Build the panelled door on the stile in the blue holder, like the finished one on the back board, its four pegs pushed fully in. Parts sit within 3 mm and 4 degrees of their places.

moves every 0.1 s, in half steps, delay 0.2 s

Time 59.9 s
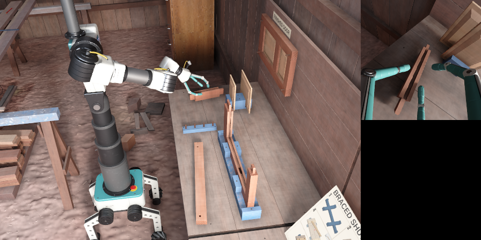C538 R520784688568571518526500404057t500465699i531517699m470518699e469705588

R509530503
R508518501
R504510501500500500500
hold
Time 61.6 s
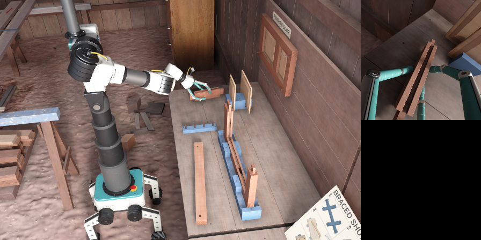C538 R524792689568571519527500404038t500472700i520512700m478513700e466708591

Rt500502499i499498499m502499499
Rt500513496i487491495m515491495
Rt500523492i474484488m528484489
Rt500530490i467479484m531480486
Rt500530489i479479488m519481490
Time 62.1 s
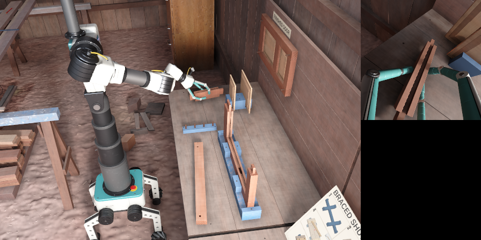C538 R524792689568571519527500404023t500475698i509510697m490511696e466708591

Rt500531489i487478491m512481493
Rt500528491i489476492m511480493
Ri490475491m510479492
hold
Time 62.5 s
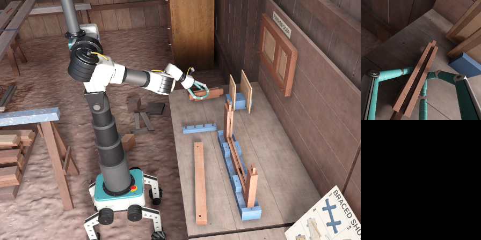C538 R523792689568571519527500404018t500475698i503510695m494509695e466708591

Rt500529490i491475491m509479493
Ri492475492m508479494
R498482499500502500500i493475492m507479494
R498454499504504501500i494475492m506479494
R496428488511514504500t500531489i495475492m505479494
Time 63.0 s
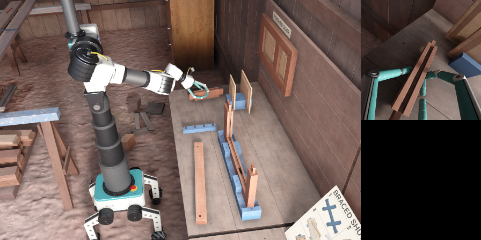C538 R524792689568571519527500404017t500473699i503508695m494508695e466708591

R490414469524530511500i496474492
R485410448535544515500i497474493m504480494
R483410430540552519500i498475493m503480495
R482412419540554519500m502479495
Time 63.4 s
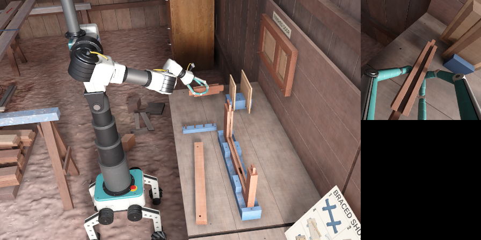C538 R523781686567572518516509402017t500472699i504507695m494507695e472705584

R484416415538554518500
R484422414539556516500t500533489i498476494m501478495
R485426412537556515500
R487428411537558515500e493532432
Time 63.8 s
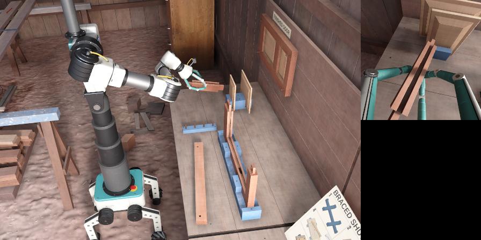C538 R520767672564576515483533407017t500472699i504506695m494506695e475707569

R488430409535558515500
R490436409535560515500
R492438410533560514500
R494442409533560514500
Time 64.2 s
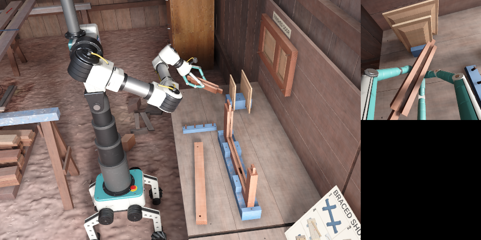C538 R518755656561579511450548428017t500472699i504506696m493506696e474712557

R496442409531560513500
R497446408529560513500
R499446408529562513500
R501450409528562510500
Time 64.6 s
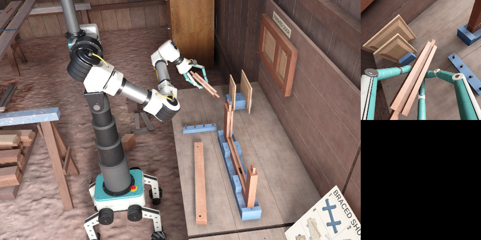C538 R517746640557582506426554461017t500472699i504506696m493506696e471717549

R503454410528564510500e513480445
R505456408526564509500e541436421
R508456407524566509500e553406406
R508458405523566508500e541408409
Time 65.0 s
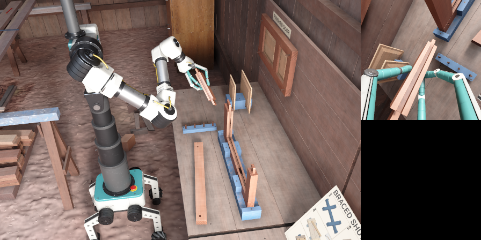C538 R517738624552585501415552501017t500472699i504506696m493506696e472715540

R508460407523566508500e527418412
R510464408523566506500t500534488i499476494m501479495e517428417
R514468407521566506500e507436420
R517470406520566505500e500442422
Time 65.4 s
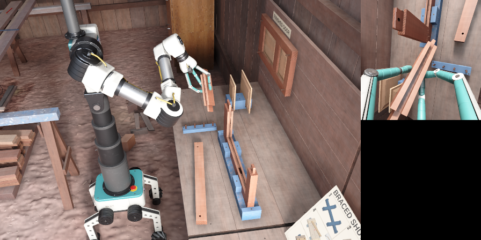C538 R519732606547588494421545540017t500472699i504506696m493506696e478701525

R519472407518568504500e496448428
R520474407518568502500e491452431
R522478408516568502500e487458436
R523482406515568499500e484460439
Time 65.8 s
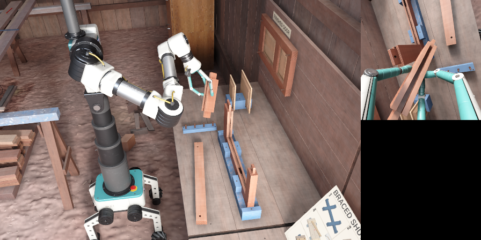C538 R521727589541590487442536573017t500472698i504506696m493506696e477691513

R526484405511570498500e484454439
R529488406510570497500e484446439
R531490407508570494500e484438443
R533494408508568494500e482438445
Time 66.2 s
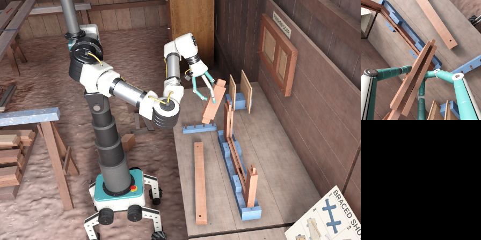C538 R526725572535592480477529593017t500472698i504506696m493506696e475684502

R535498408507568492500e481440451
R537502407505568491500e483440458
R541506409503570491500e488442468
R543512409501570490500e490448475
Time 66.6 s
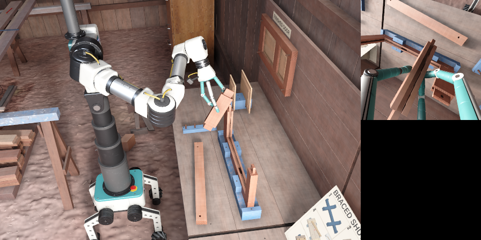C538 R531725555528592472518524595017t500472698i504506696m493506696e472673494

R547516411500568487500e493450483
R549520411499568485500e498466493
R551524412497568484500t500535487e502486501
R551532416496568482500
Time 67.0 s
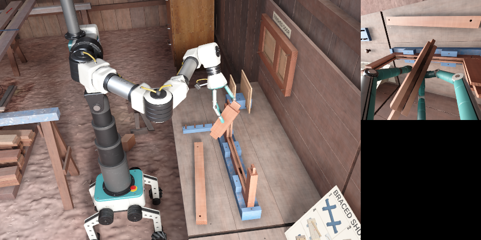C538 R539727539520591463556521580017t500472698i504506696m493506696e471664491

R554538421494566481500
R554546426490566480500
R554552432488564479500
R547558447488560479500
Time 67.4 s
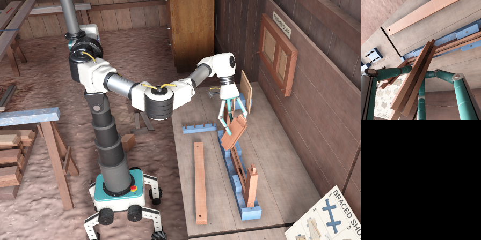C538 R548734523511588454585515550017t500472698i504507696m493506696e473667494

R532566465490550481500
R518556481493534485500
R505534491495518490500
hold
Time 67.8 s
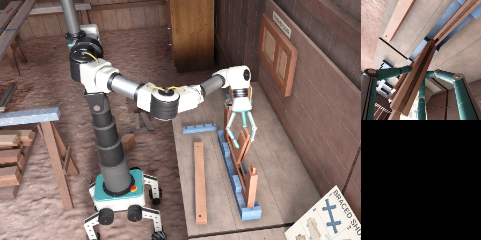C538 R555744514503584446598507518017t500472698i504507696m493506696e477674502

hold
hold
hold
hold
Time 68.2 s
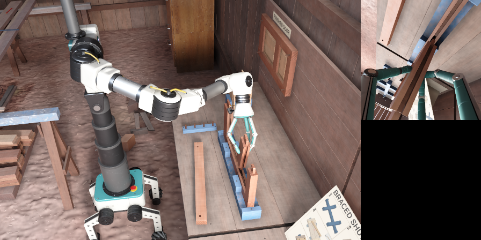C538 R556747513504583445599504513017t500472698i504507696m493506696e477675502

R497494503
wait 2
R495498502498498499500
R495502502496498499500
R493508502
R495510502
R497512503
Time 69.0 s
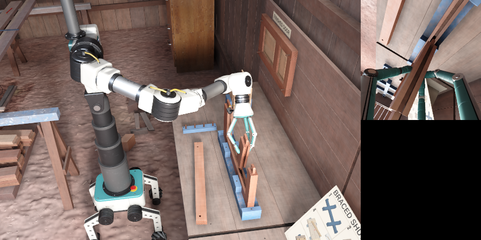C538 R556748513504583444599504513017t500472698i504507696m493506696e477675502

R497514501
R497512501
R497508501
R498504499498500499500
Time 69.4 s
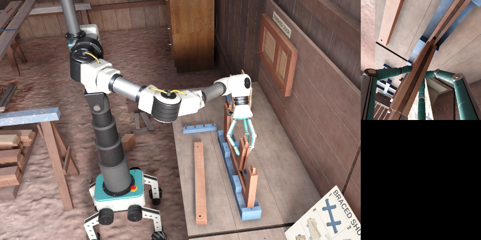C538 R556751513505583444599504513017t500472698i504507696m493506696e477677502

R497500497496500499500
R496500505490500499500e506502513
R495500515484500498500
R495504526480500497500
